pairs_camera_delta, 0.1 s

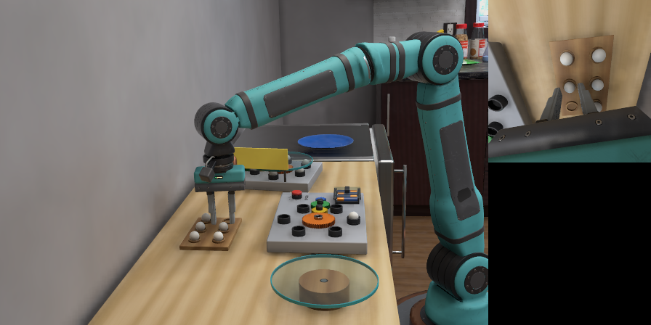R -49 128 1326, 6 96 28, -100 4 6, 31. Camera 1392, -6 -96 -28

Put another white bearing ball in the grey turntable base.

position x=+1 y=+11 z=+3
